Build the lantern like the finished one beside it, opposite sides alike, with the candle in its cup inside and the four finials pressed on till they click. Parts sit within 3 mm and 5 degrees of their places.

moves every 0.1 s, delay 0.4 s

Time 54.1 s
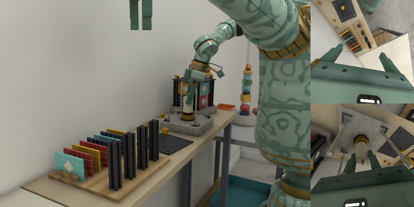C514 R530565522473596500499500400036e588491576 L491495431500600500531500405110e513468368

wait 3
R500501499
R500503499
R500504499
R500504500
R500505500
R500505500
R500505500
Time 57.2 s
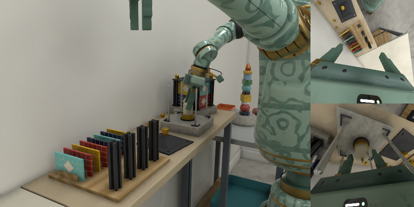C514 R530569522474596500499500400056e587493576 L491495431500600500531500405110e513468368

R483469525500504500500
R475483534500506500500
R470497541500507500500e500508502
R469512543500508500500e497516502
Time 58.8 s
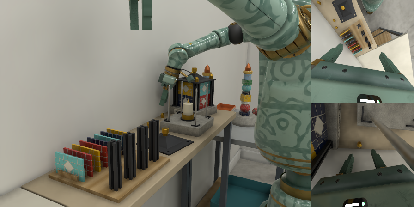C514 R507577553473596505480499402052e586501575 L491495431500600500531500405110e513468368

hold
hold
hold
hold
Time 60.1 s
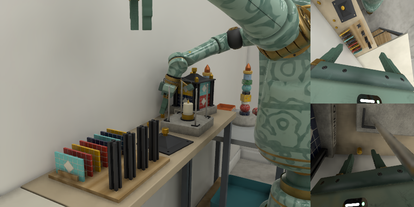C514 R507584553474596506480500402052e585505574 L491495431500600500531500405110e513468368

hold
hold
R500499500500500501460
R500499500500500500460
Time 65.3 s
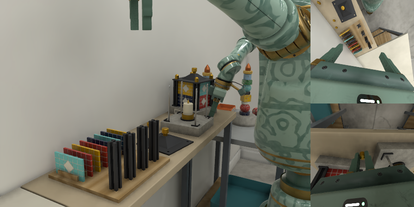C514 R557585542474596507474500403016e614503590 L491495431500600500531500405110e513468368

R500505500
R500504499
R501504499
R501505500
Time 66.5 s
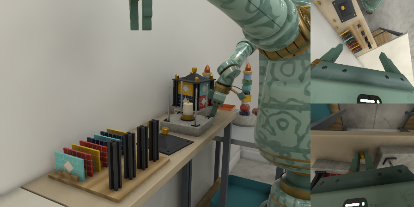C514 R557589542474596507474500403016e613505589 L491495431500600500531500405110e513468368

R500500500
hold
L500500500500500500460
R500494500 L501500500500501500460
R501487500 L502502501500503500460
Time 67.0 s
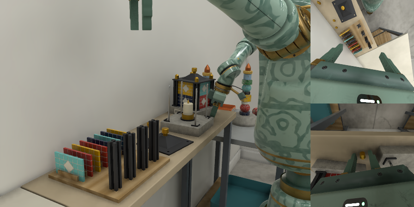C514 R558589542474596507474500403035e613505589 L491495431500600500531500405110e513468368

R502476501500501500500 L503505503500506500464
R504466504499504499500 L504508505500510500500
R508462509498509499500 L506511506500515500500
R513465515497514498500 L507513507501517500500
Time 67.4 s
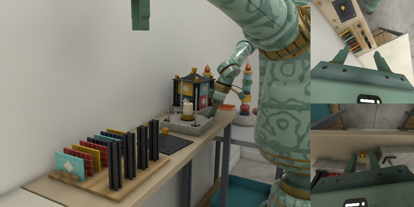C514 R557588542474596507474500403035e613505589 L491495432500600500530500404064e513468368

R516469518497517497500 L507514508501518500500
R517472519497518497500 L507514509500518500500
R516472519496519497500 L507514509500519500500
R516473520496519497500 L507514509500519500500
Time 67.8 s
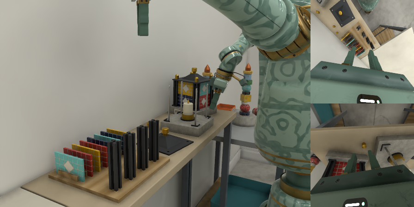C514 R560574545475597508466499406035e618498591 L492499434500600500513500401038e512469369

R517473520497518497500 L507514508501519500500
R517473519497518497500 L508515508501519500500
R517473518497518497500 L508519508500518499500
R517473519497519496500 L507525508500518499500
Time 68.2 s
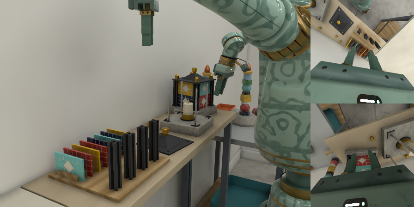C514 R566562553481598508442496418035e630492593 L495506437500600500486500401038e511471370

R516473520496519496500 L505535507500514500500
R516473519496518497500 L503545503501508500500
R517472518497518497500 L502552500501503500500
R517472518497518497500 L502554499
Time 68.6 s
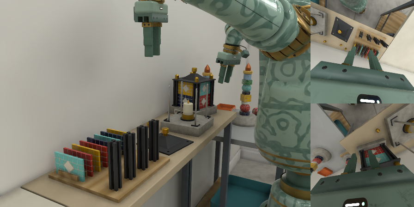C514 R574551561487599508423495436035e641488593 L498513441500600500460500408038e509472371

R516473519497518497500 L502550500e497513499
R516473519497519497500 L501544500e497511501
R515475517497517497500 L501532500
R513479514497514497500 L501521499
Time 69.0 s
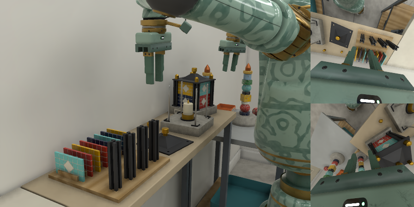C514 R580539569493600505409496459035e651486591 L499533442500600500450500413038e507479371

R510485511498510497500 L500509499
R506491507500506498500 L500503499
R503496503500503499500 L500500500
hold
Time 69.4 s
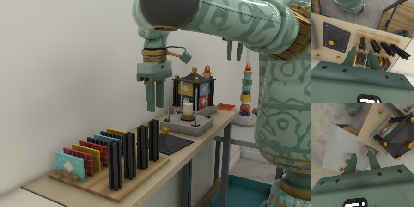C514 R586529576498600501401498484035e657485589 L499549443500600500450500413038e505485371

hold
hold
hold
hold
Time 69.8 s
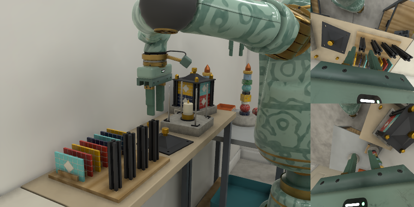C514 R589525579500600500400500492035e659485589 L499551442500600500450500413038e505486371

hold
hold
R500500499
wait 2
L500501500
L499508500499500500500
L497516501
L497521501
L499524500
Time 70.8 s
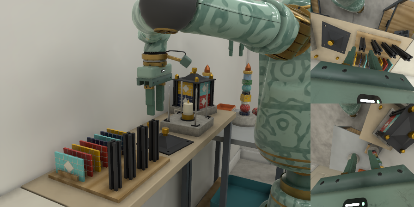C514 R588526578500600500400500491035e658485589 L499551442500600500450500413038e505486371

L500522500
L501517500
L500509500
hold
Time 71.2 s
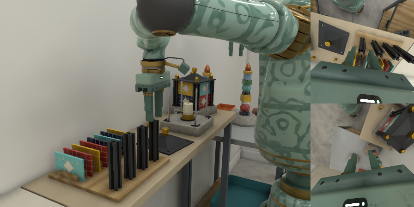C514 R588526578500600500400500491035e658485589 L498557443500600499450500413038e504487373

hold
hold
L501500499500500501462
hold
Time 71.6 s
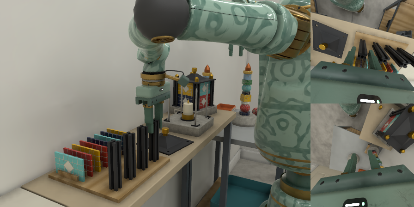C514 R588525578500600500400500491035e658485589 L498564443500600499450500413038e503489374

hold
L500499500
L500495500
L500488500
L500477501
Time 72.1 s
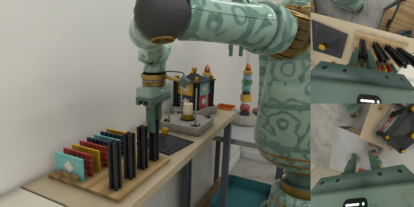C514 R588526578500600500400500491035e658485589 L498564443499600500450499413021e503490374

L500466502
L502460507
L504459514
L507463525
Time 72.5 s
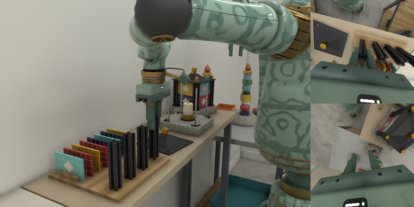C514 R588526578500600500400500491035e658485589 L498561443499600500450499413021e503489373

L510470538e487475537
L513477546e486476547
L514482550e487481550
L515485551e490486554
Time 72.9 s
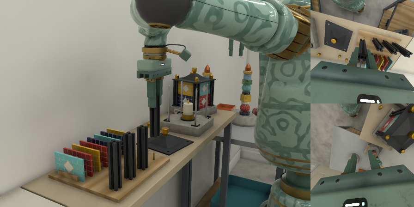C514 R588525578500600500400500491035e658485589 L499545447499600500451499413021e503484374

L515486551e494486553
L515487551
L514486552
L514486551
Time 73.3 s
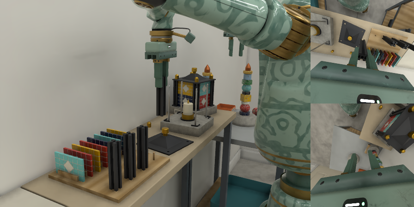C514 R588525578500600500400500491035e658485589 L504536466499600499450499413021e498474392

L514486551
L514486552
L514486552
L514486551
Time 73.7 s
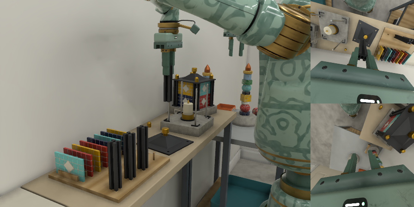C514 R588526578500600500400500491035e658484589 L510530488499600499450499413021e496469415

L514486551
L513486551
L513486552
L512490548
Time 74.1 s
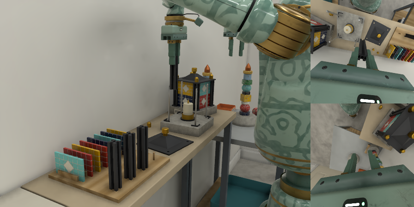C514 R588526578500600500400500491035e658485589 L516524509500600499450499413021e501465436

L510497541
L506505528
L502509514
L499509504
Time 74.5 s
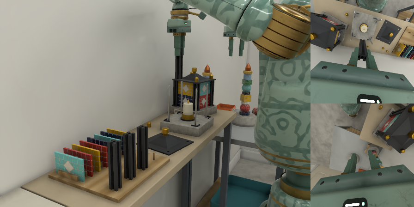C514 R588526578500600500400500491035e658484589 L522518530501600499450499413021e512464457

hold
hold
hold
hold
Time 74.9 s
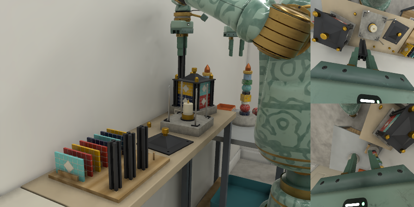C514 R588526579500600500400500491035e658485589 L525520541500600499450499413021e521467469

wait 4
L503504499
L505508499
L504512499
L502515499
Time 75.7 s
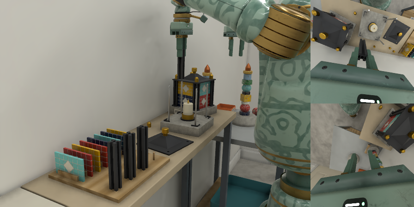C514 R588526578500600500400500491035e658485589 L524521541500600499450500413021e521468469

L501524499
L500533499
L500539499
L501541499
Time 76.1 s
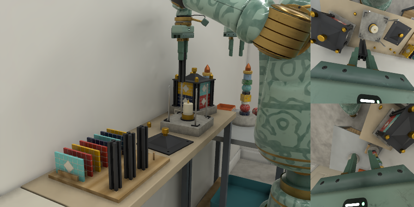C514 R588526578500600500400500491035e658485589 L526525540500600499450500413021e520469469

L501541499
L501538499
L501530499
L501522499
